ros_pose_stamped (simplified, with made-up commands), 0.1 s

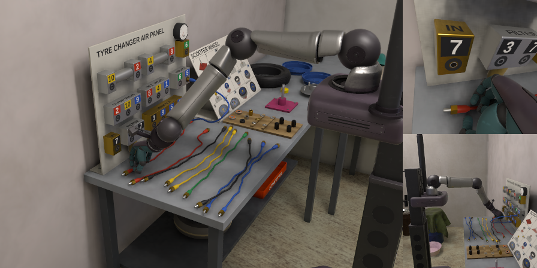R 688 263 811, 23 31 -92, 80 -59 0, 11, tips 17 28 106, 17 65 108, 7 43 74, -10 40 66, -21 39 59. Base. Camera -173 1310 1616, 44 -78 -45, -87 -50 1
pose: {position: {x: 0.6876, y: 0.2628, z: 0.8113}, orientation: {x: -0.875, y: -0.441, z: -0.177, w: 0.090}}
gripper: {position: 0.0110}
thumb: {thumb_x: 0.0172, thumb_y: 0.0283, thumb_z: 0.1063}
index: {index_x: 0.0174, index_y: 0.0654, index_z: 0.1076}
middle: {middle_x: 0.0065, middle_y: 0.0432, middle_z: 0.0743}
ring: {ring_x: -0.0099, ring_y: 0.0399, ring_z: 0.0658}
little: {little_x: -0.0214, little_y: 0.0386, little_z: 0.0593}
base: {forward: 0.0000, left: 0.0000, turn_left: 0.000}

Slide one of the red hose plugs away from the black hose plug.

pose: {position: {x: 0.6860, y: 0.2638, z: 0.8003}, orientation: {x: -0.886, y: -0.422, z: -0.174, w: 0.082}}
thumb: {thumb_x: 0.0170, thumb_y: 0.0284, thumb_z: 0.1067}
index: {index_x: 0.0172, index_y: 0.0659, index_z: 0.1074}
middle: {middle_x: 0.0065, middle_y: 0.0431, middle_z: 0.0738}
ring: {ring_x: -0.0099, ring_y: 0.0398, ring_z: 0.0658}
little: {little_x: -0.0205, little_y: 0.0386, little_z: 0.0589}
base: {forward: -0.0001, left: 0.0000, turn_left: 0.000}
